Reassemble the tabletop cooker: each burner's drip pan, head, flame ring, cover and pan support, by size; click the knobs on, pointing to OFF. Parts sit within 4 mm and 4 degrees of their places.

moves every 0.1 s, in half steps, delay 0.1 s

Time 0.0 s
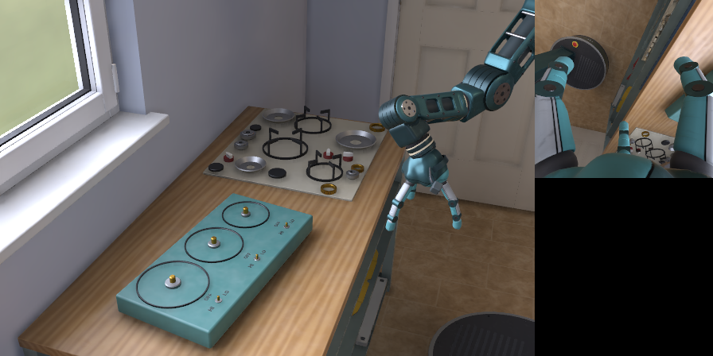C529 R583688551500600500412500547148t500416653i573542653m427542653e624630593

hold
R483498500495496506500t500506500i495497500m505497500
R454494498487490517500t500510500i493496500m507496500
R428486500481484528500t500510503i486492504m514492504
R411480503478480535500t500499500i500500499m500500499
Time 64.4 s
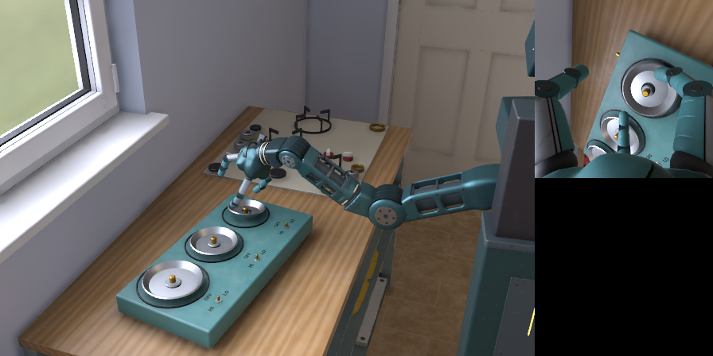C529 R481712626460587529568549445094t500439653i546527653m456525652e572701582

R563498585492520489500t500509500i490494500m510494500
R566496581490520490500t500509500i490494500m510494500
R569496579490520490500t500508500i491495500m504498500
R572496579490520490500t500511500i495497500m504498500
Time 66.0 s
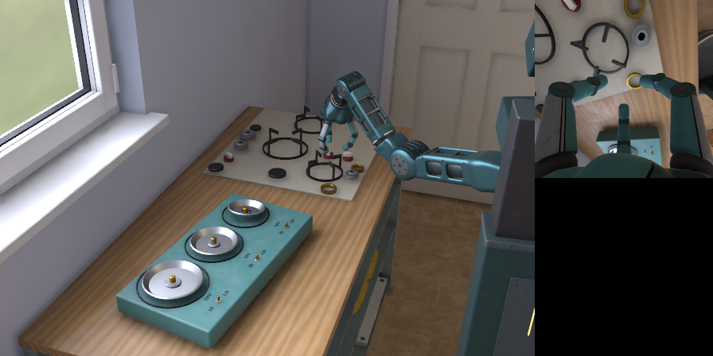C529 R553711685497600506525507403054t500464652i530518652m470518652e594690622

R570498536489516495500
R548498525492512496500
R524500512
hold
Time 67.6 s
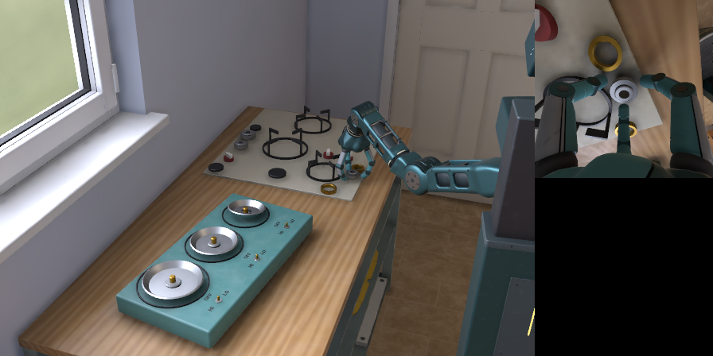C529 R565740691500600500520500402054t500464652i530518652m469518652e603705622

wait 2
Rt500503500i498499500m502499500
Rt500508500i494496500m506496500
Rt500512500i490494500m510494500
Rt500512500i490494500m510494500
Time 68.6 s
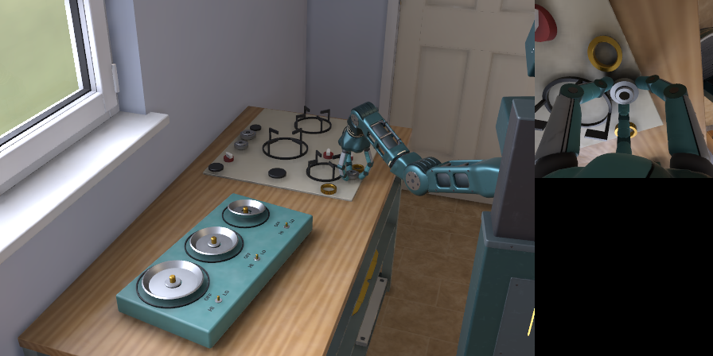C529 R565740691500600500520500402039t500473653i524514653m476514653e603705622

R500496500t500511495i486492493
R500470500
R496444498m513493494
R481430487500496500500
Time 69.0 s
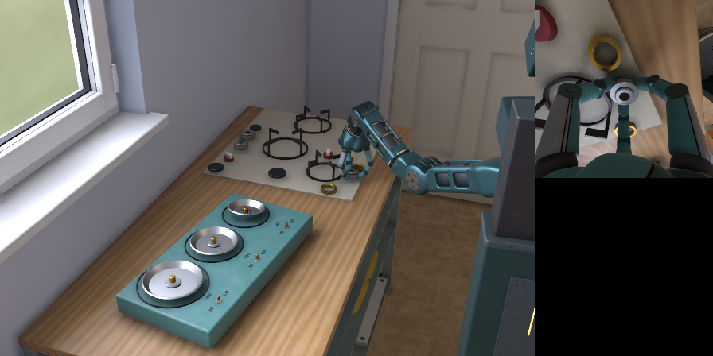C529 R565736691500600500520500402037t500474652i524514652m476514652e603702623

R462430471500492500500
R438450456500488500500
R421472441499482498500
R413482437499480498500
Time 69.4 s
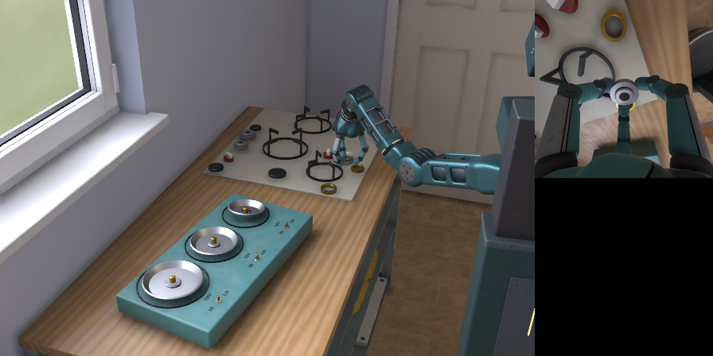C529 R554724683500600501528501404037t500474652i524514652m476514652e595696620

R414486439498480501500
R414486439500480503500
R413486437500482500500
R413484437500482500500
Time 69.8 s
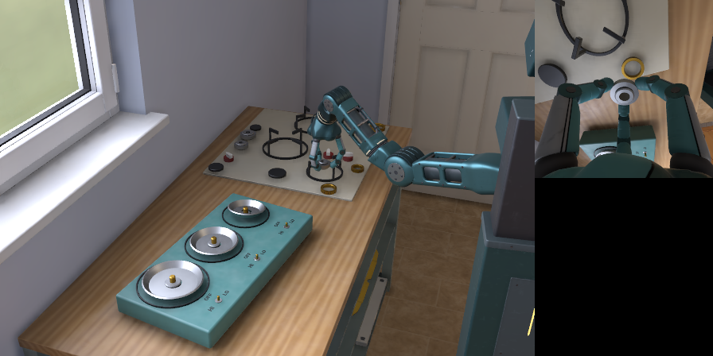C529 R535721670500600500542500409037t500474652i524514652m476514652e585691612

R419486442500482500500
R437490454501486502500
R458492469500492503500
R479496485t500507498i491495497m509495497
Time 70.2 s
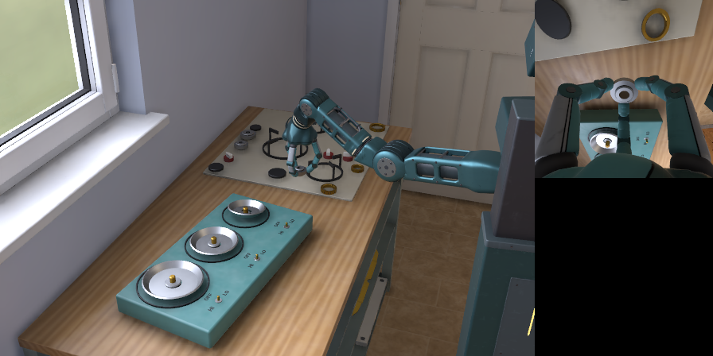C529 R519718658500600500552500415019t500482649i515509648m485509648e578684607

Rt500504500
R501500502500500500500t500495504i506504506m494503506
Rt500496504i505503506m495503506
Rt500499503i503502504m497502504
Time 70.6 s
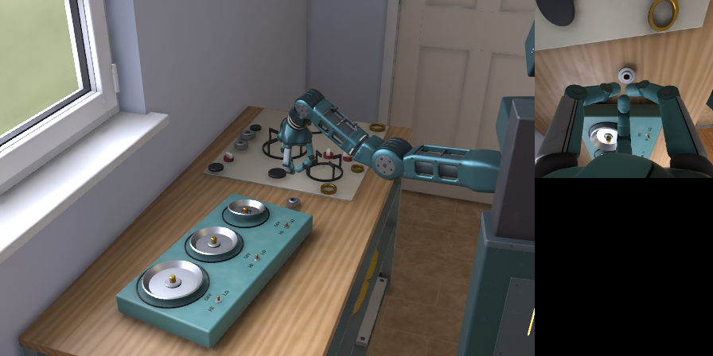C529 R517718657500600500553500415016t500483651i513508650m486508650e577683607

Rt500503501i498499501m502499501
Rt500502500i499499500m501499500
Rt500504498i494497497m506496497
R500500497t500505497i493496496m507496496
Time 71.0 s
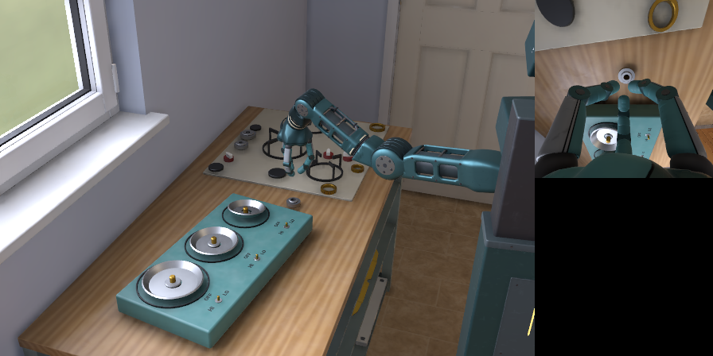C529 R518718657500600500553500415016t500484652i514508652m486508652e578683607

R499500488t500497500i500500499m500500499
R499500481t500485502i514508502m486508502
R498500477t500478502i521512503m479512503
R498500480t500483501i518510502m482510502
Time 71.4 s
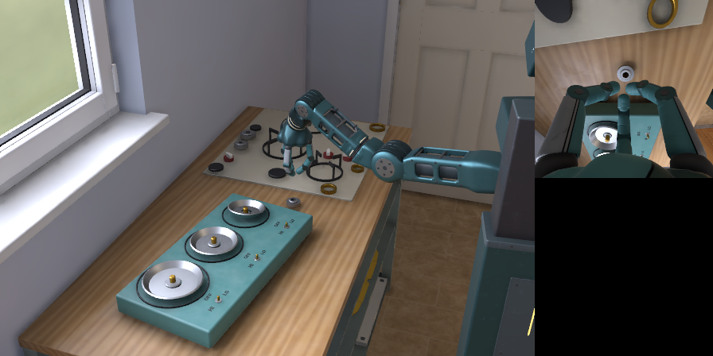C529 R517718654500600500553500415025t500477652i517510651m483510651e577686605

R499500488
hold
hold
hold
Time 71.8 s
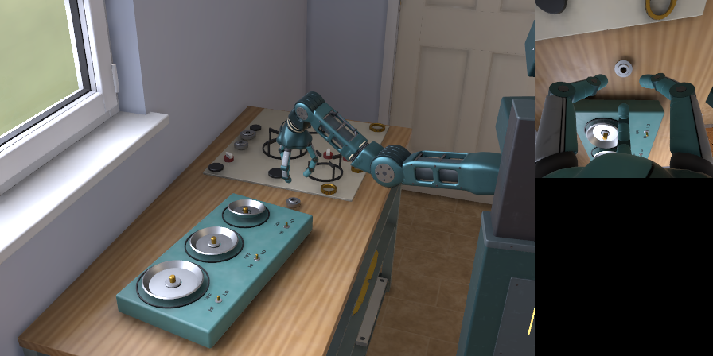C529 R517718652500600500553500415055t500464653i531518653m469518653e577687604

R500514500
R498532501
R498556501
R500574500
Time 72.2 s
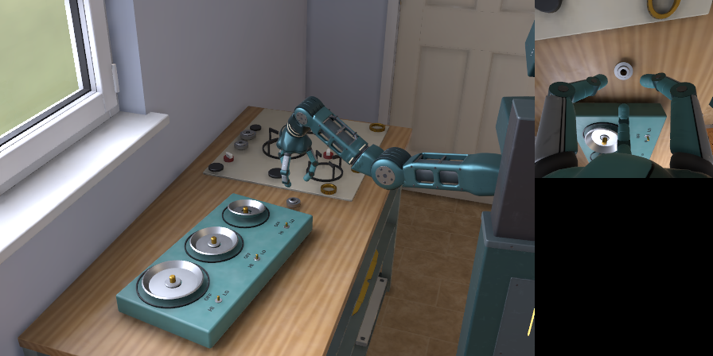C529 R517725652500600500553500415055t500464653i531518653m469518653e578690603

R500580500
R500572500
R500554500
R500532500
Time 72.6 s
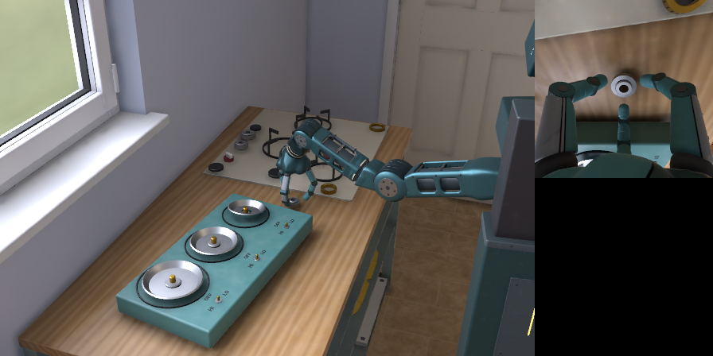C529 R517740652500600500553500415055t500464653i531518653m469518653e580697602

R500514500
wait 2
Rt500503500i497498500m503498500
R502500499t500509500i493496500m508495500
Rt500512500i489494500m511494500
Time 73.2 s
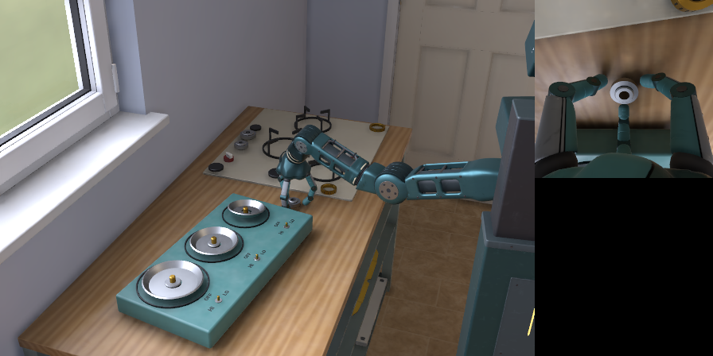C529 R517742652500600500553500415052t500466653i530517653m470517653e580698602

Rt500513500i489494500m511493500
Rt500507500i495497500m509495500
Rt500504498i494497497m506496497
Rt500508495i489493494m512493493
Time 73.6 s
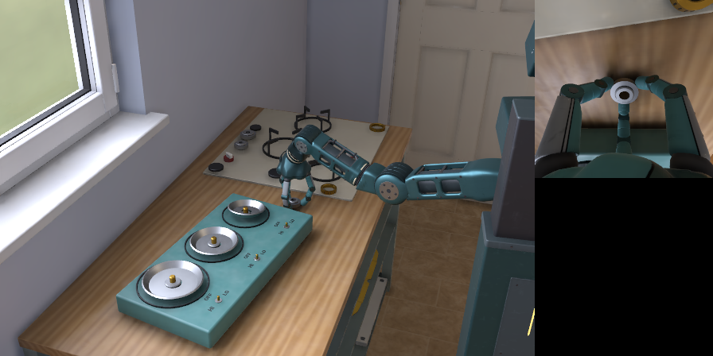C529 R517742652500600500553500415038t500473654i525514654m476514655e580698602

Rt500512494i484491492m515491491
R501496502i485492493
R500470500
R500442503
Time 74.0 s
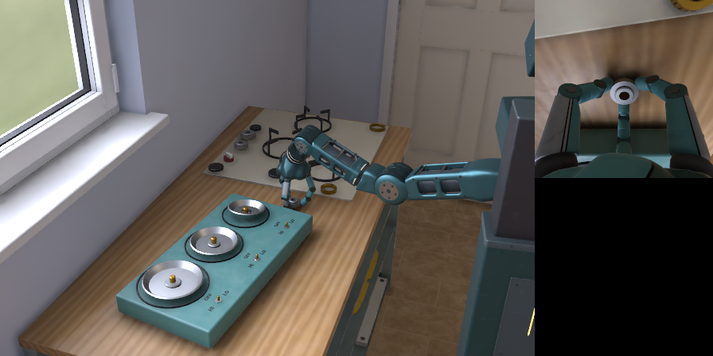C529 R517741652500600500553500415037t500474653i524514653m477513653e580698602

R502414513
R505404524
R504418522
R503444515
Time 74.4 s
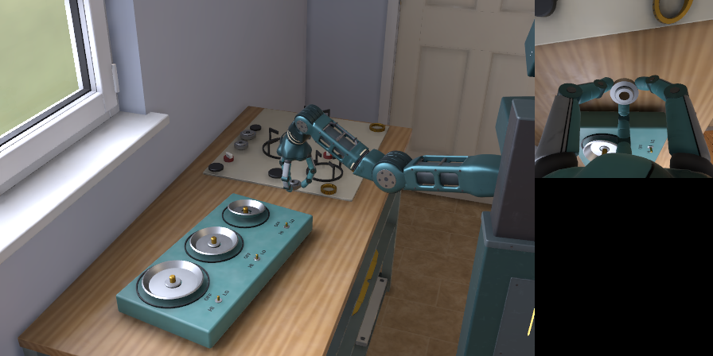C529 R517723656500600500553500415037t500474653i524514653m477513653e578686606

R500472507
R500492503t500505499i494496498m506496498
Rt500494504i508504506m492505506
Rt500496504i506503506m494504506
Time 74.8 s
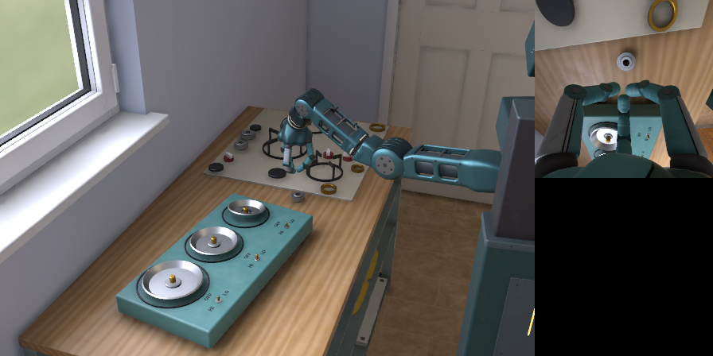C529 R518718657500600500553500415007t500486649i510506647m491505646e578683607

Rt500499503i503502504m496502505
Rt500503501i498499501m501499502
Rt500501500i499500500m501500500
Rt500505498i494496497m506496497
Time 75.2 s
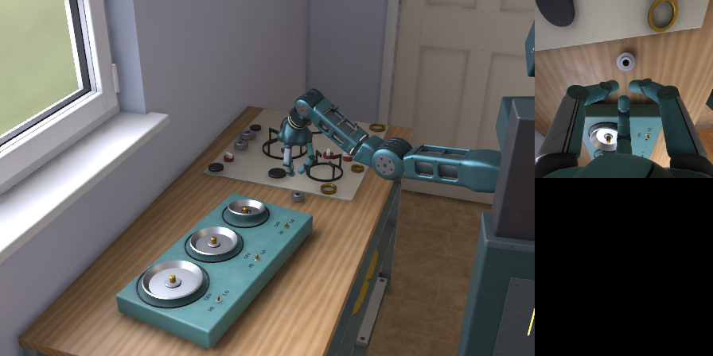C529 R518718657500600500553500415016t500484652i514508652m486508653e578683607

R501500502t500497500i503502500m497502500
R507500507t500490501i509505501m491505501
R514500512t500484501i515509502m485509501
R515500514t500483500i515509500m484509500
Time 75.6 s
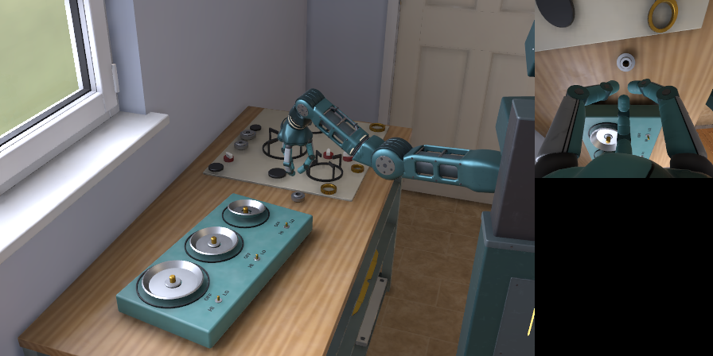C529 R519718658500600500553500415026t500478653i518510652m482510652e578684607

R512500513t500489500i511506500
hold
hold
hold
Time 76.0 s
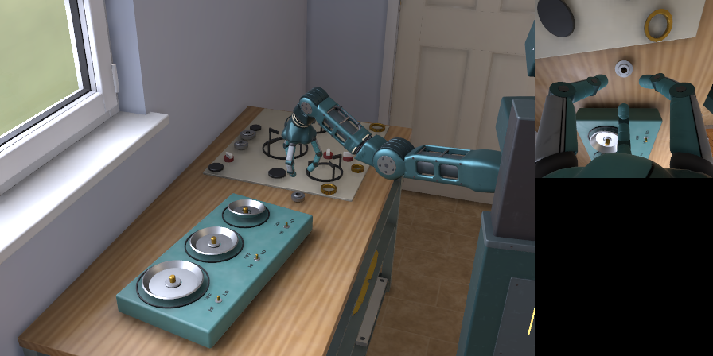C529 R521718660500600500553500415055t500464653i531518652m469518652e579684608

R502502499
R503514500
R501530502
R500556500
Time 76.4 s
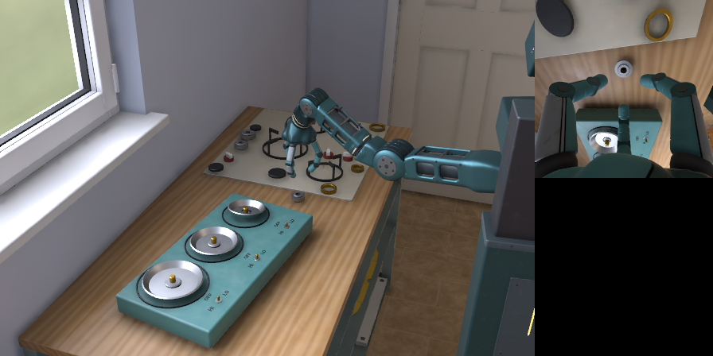C529 R521720660500600500553500415055t500464653i531518652m469518652e580686608

R500576500
R500580500
R500570500
R502552499
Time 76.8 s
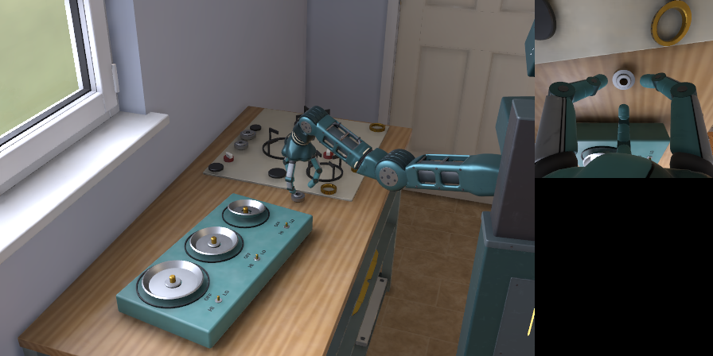C529 R521736660500600500553500415055t500464653i531518652m469518652e582694607

R502532499
R500516500
hold
hold
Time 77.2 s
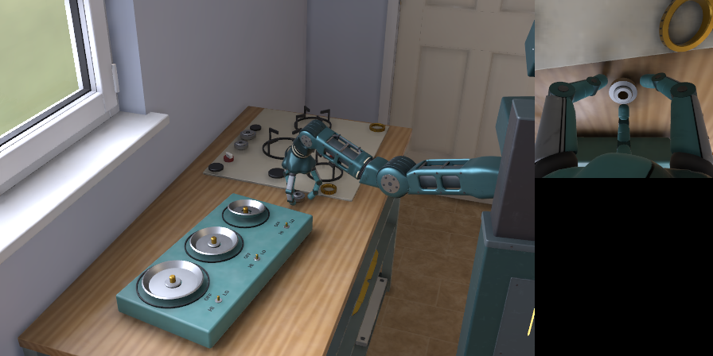C529 R521742660500600500553500415055t500464653i531518652m469518652e582696606

hold
Rt500506500i495497500m504498500
Rt500512500i491495500m509495500
Rt500513500i490494500m510494500
Rt500513500i490494500m510494500
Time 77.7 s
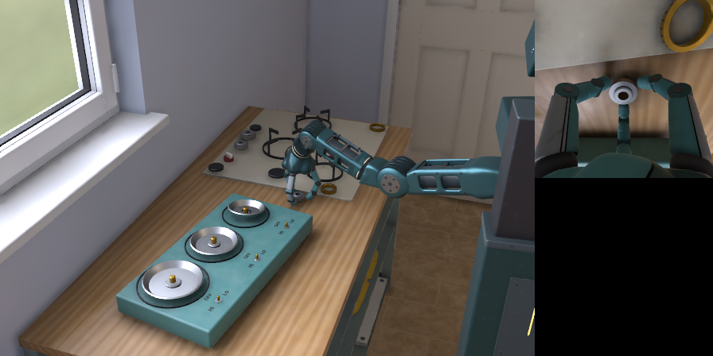C529 R521742660500600500553500415040t500474653i525514653m475515653e582696606

Rt500503499i496498499m503498499
Rt500510495i487493494m512493494
Rt500517491i479488488m521488489
Rt500519490i476487486m523487487
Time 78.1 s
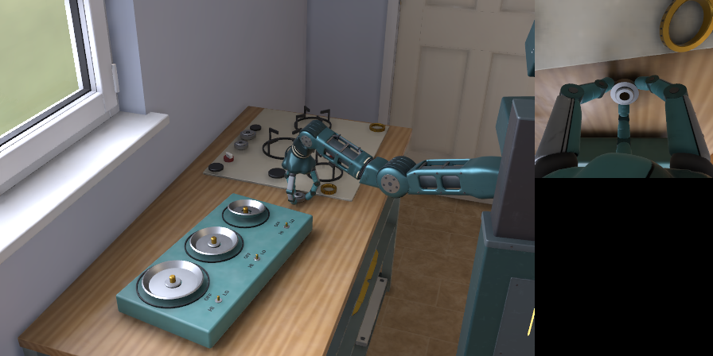C529 R521742660500600500553500415037t500475653i523514653m476514652e582696606

R500484500t500518491i477487487m523487488
R500456500
R500452500t500517492
R500474500
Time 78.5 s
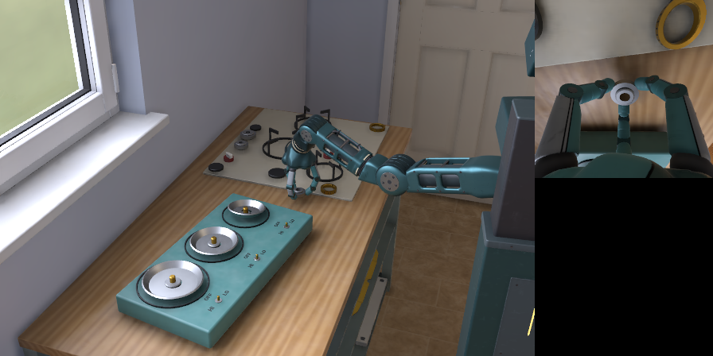C529 R521735660500600500553500415036t500476652i523513652m476514652e581694607

hold
hold
R498484497
R495464494
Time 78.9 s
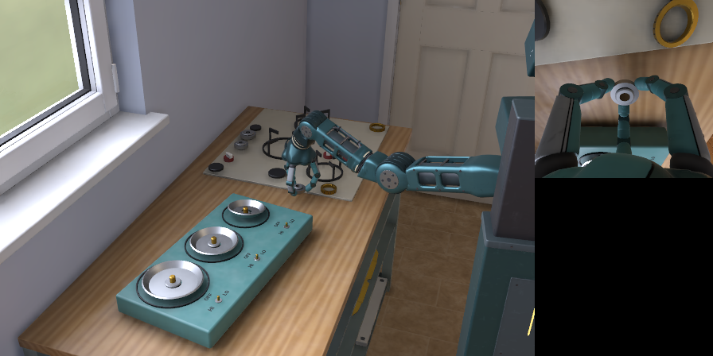C529 R521734660500600500553500415036t500476652i523513652m476514652e581693607

R490442490
R488430487
R489438488
R493458490
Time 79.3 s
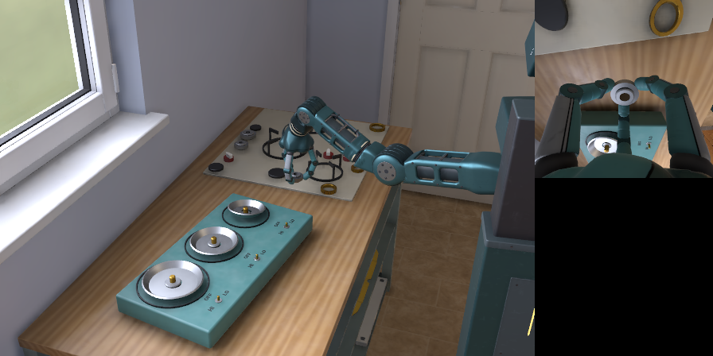C529 R518720658500600500553500415036t500476652i523513652m476514652e578685607

R496478495
hold
hold
B501500500
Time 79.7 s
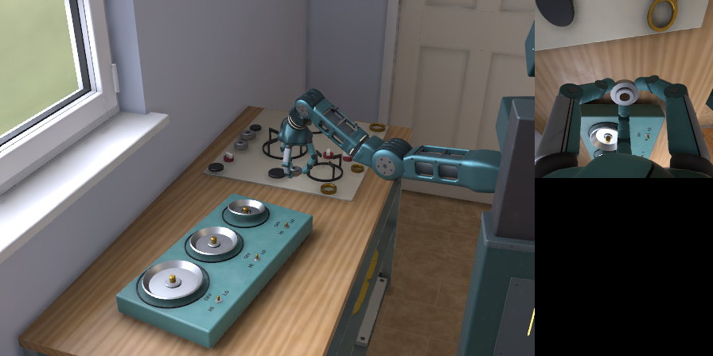C529 R518718657500600500553500415036t500476652i523513652m476514652e578683606

B507500496
B519500489
B533499481
B545499474
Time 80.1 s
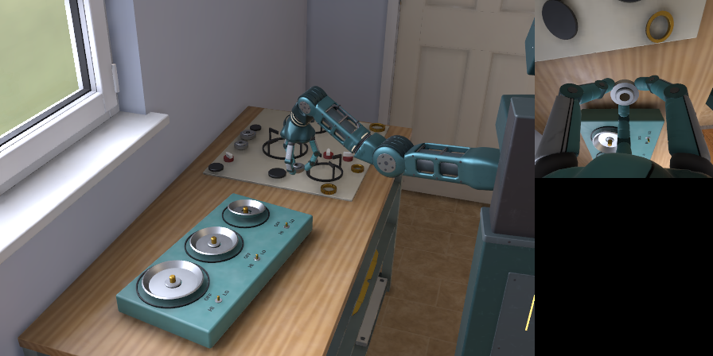C529 R523717668500600501550500413036t500476652i523513652m476514652e582683616

R504502509i477488488m523488488 B553499471
Ri477488488m523488488 B559498468
R503498500i477488488m523488488 B560498465
Rt500516493i477488488m523488488 B558498467
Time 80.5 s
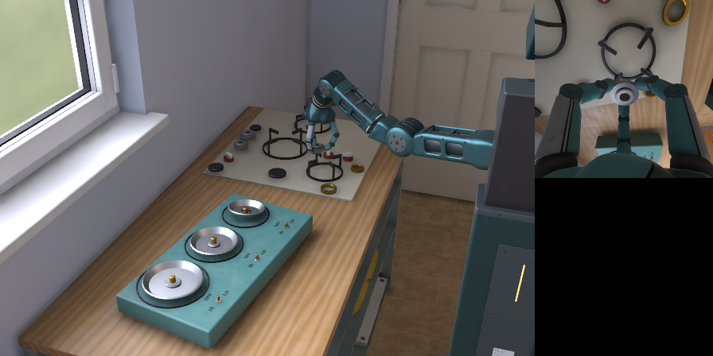C529 R543718704500600500541500409036t500476652i523513652m476514652e596683646

Ri477488488m523488488 B553499471
Ri477488488m523488488 B544499476
R496498495i477489488m524488488 B532499481
Ri477489488m524488488 B520500489
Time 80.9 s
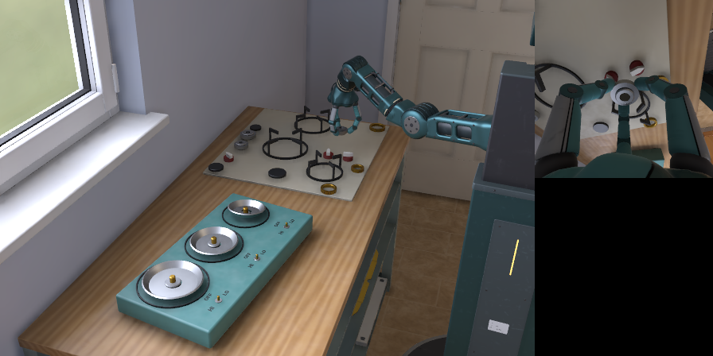C529 R562718731500600499534500406036t500476652i523513652m476514652e610683669

Ri477489488m524488488
Ri477489488m524488488 B502500506
Ri477489488m524488488 B504500514
Ri477489488m524488488 B508500524
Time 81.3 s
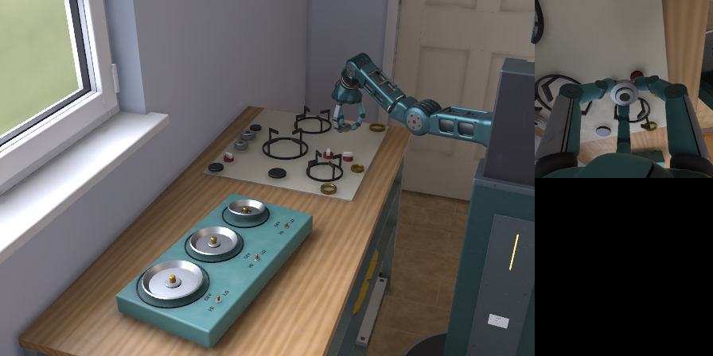C529 R561717731500600500535500406036t500476652i523513652m476514652e610683670

R501502502i477489488m524488488 B511500532
Ri477489488m524488488 B514500540
Ri476489488m524488488 B517500548
Ri476489488m524488488 B520501556
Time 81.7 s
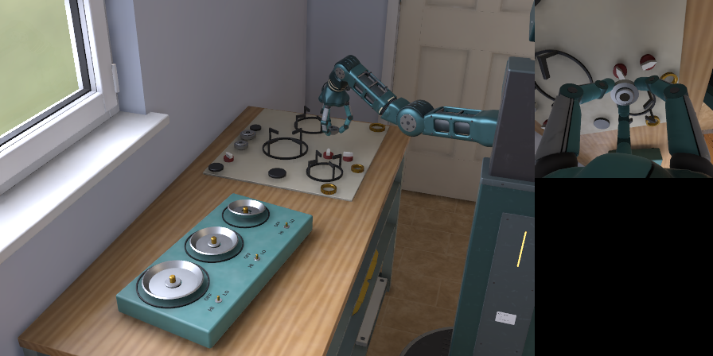C529 R547718724500600500546500411036t500476652i523513652m476514652e603683669

R498500501i476489488m524488488 B522501562
R498500501i476489488m524488488 B523501566
Ri476489488m524488488 B525501571
Ri476489487m524488487 B527502576
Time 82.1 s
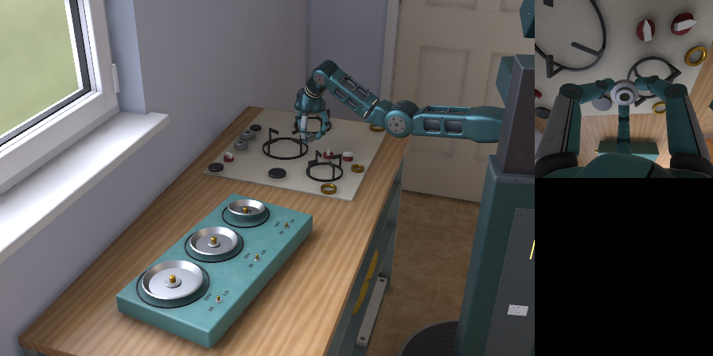C529 R526718709500600500563500422036t500476652i523513652m476514652e592683666

R499500498i476489487m524488487 B528502580
R499500498500498500500i476489487m524488487 B528502580
Ri476490488m524488488 B528502581
Ri476490488m524488488 B528502582
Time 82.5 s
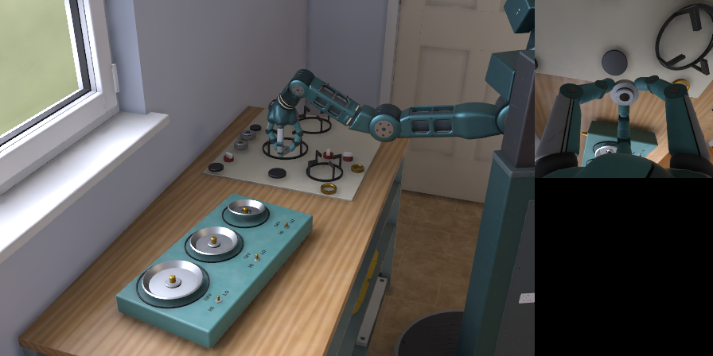C529 R505718684500600500580500440036t500476652i523513652m476514652e579683659

R500500500i476490488m524488488 B528502580
Ri476490488m524488488 B528502578
Ri476490488m524488488 B527502575
Ri476490488m524489488 B525502571
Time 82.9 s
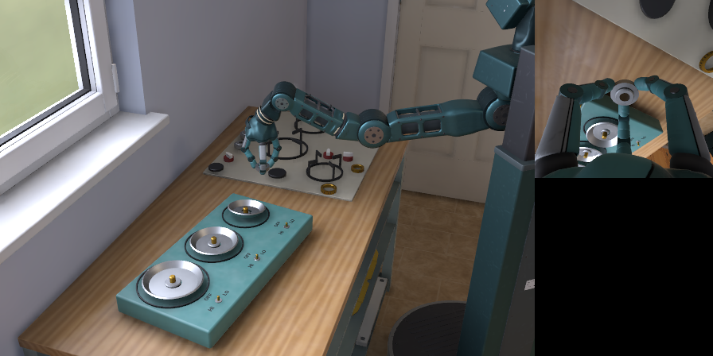C529 R491718657500600500592500461036t500476652i523513652m476514652e569683650

Ri476490488m524489488 B523502566
Ri476490488m524488488 B521502559
Ri476490488m524488488 B519501552
R501500502i476490488m524489488 B517501545
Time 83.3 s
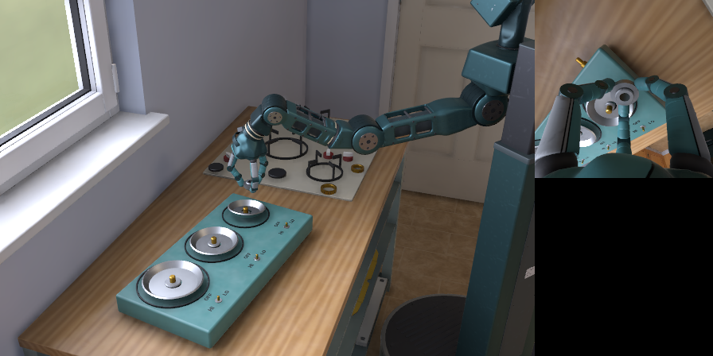C529 R485718633500600500598500479036t500476652i523513652m476514652e563683641

Ri476490488m524489488 B514501538
R501498502i476490488m524489488 B511501531
R501498502i476490488m524489488 B508501521
Ri476490488m524489488 B504501513
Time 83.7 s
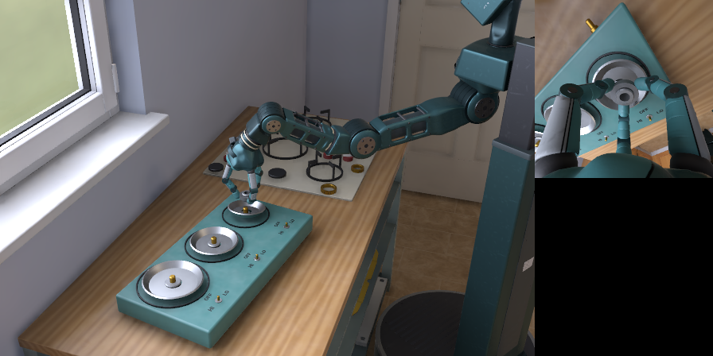C529 R483718621500600500599500489036t500476652i523513652m476514652e560683636

R500500503500502500500i476490488m524489488
Ri476490488m524489488
Ri476490488m524489488
Ri476490488m524489488
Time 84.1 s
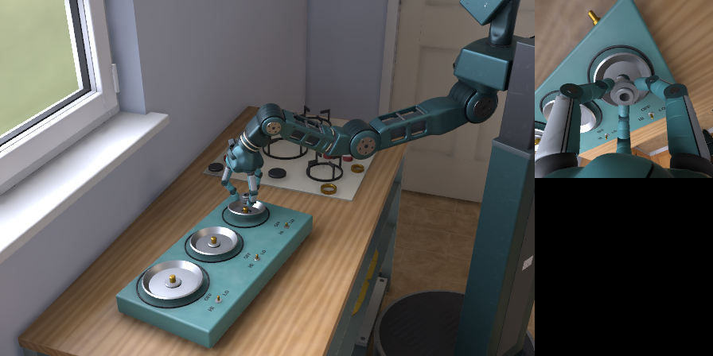C529 R483718620500600500599500489036t500476652i523513652m476514652e560683635

Ri476490488m524489488
Ri476490488m524489488
Ri476491488m524489488
Ri476491487m524489487
Ri476491487m525489487
Ri476491488m525489487
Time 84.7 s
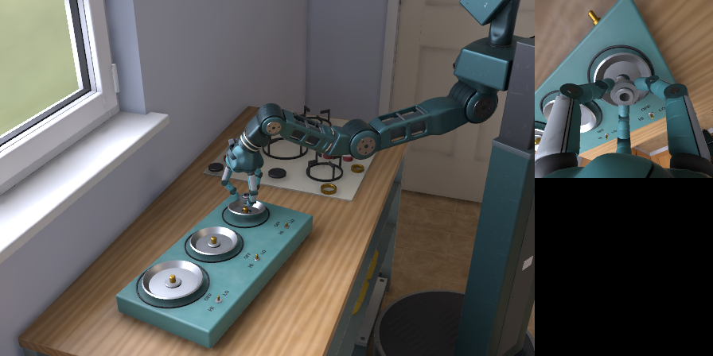C529 R483718620500600500599500489036t500476652i523513652m476514652e560683635

R499502498i476491488m524489487 B500500500
R497510492i476491488m524489487
R495516486i476491488m524489487
R497516490i476491489m524489488
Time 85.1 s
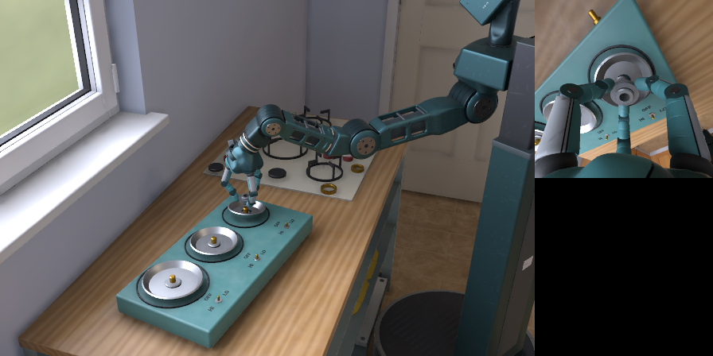C529 R483720619500600500599500489036t500476652i523513652m476514652e560682635

R499512496i476491489m524489488
R500516500i475491489m525489488
R500518500i475491488m525489487
R500520500i475491488m525489488
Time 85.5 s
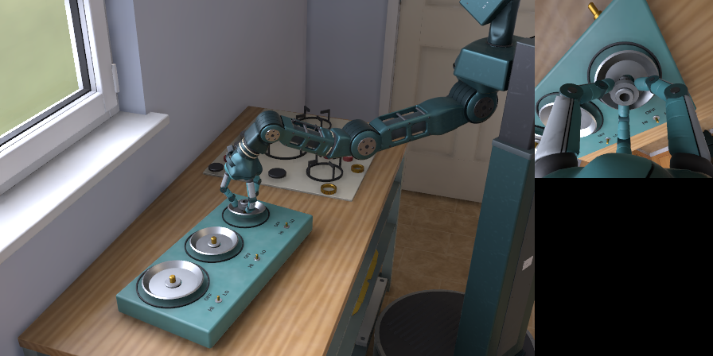C529 R482723618500600500599500489036t500476652i523513652m476514652e560684634

R500516500i475491488m525489488
R500510500t500515494i475491488m525489488
Ri475491488m525489488
Ri475491488m525489488
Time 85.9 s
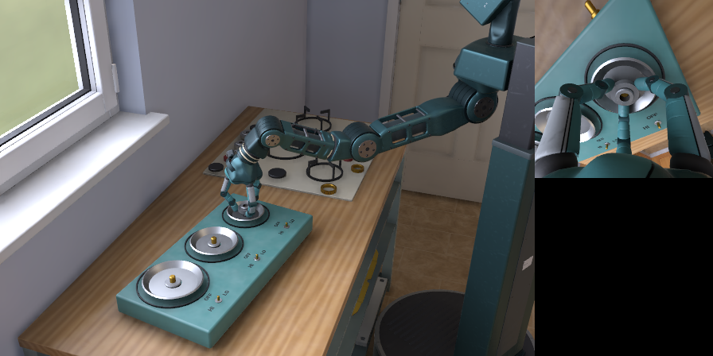C529 R482725618500600500599500489036t500476652i523513652m476514652e561685634

Ri475491488m525489488
Rt500511496i482493492m518492492
R500502500t500503499i494498498m506498498
Rt500499500i501500500m499500500
R500502500t500499500
R500496500t500498500i501501500m499501500
R500476500t500498500i502501500m498501500
R499456508501502502500t500492500i505503500m495503500
